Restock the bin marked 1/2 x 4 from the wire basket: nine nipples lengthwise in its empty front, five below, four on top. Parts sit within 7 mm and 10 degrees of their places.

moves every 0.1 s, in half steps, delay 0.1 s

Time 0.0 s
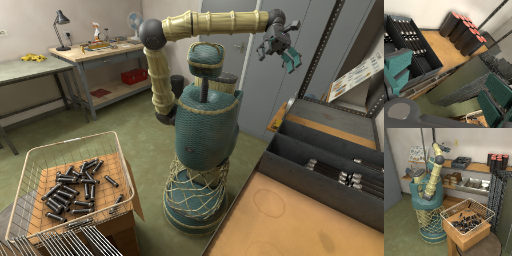C536 R578547411491542410406467494112e464540460

hold
B495500503
B483500511
B469499521
B457499530
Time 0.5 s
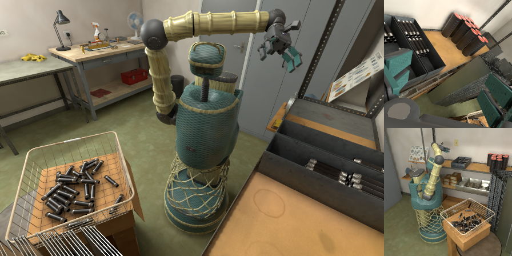C536 R582547416493542410406467492112e466540462

B449498533
R501500502 B446498535
B449499532
B458499526
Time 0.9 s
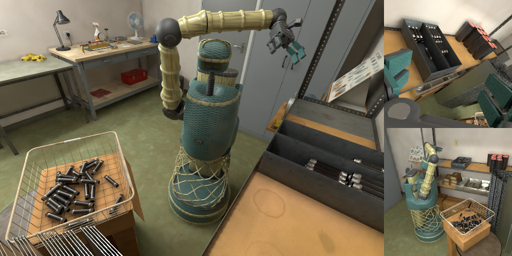C536 R597547440501542409407467483112e478540476

B471499520
R496500491 B487500509
R497500492
hold
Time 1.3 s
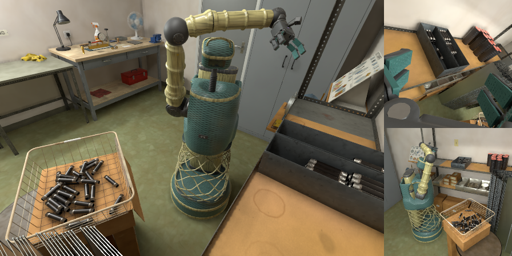C536 R606546456506542409408467478112e485539484

hold
hold
hold
hold
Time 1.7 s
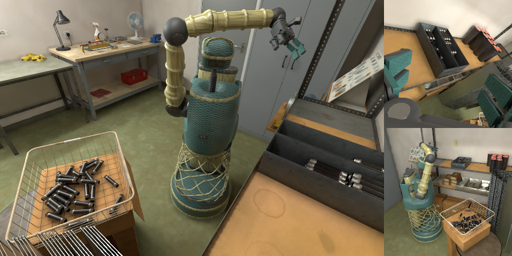C536 R606546455506542410408467478112e485539485

hold
hold
R500498500
R500490500e500490500
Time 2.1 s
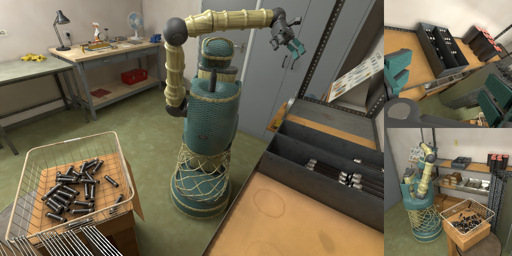C536 R606547455507542410408467478112e485540484

R500476500e500476500
R500464500e500464500
R500456500e501460502
R500450500e501458502
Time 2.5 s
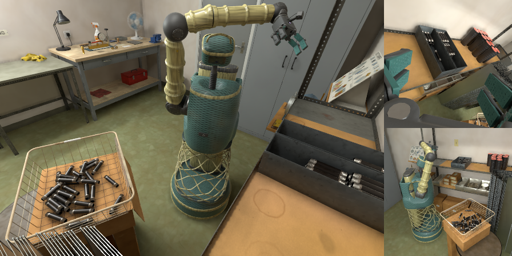C536 R606541455507542410408467478112e485535484

R501452502e501458502
R501458502e501458502
R500460500e500460500
R499462498e499460498
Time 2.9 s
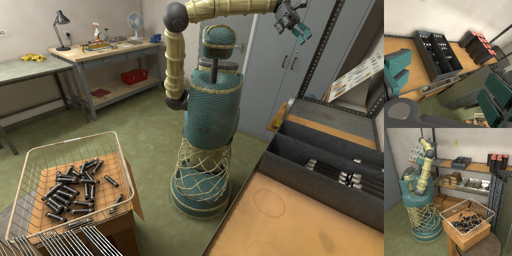C536 R606530455506542410408467478112e485526485

R500462500e500460500
R500460500e500460500
R500460500e500460500
R500460500e500460500
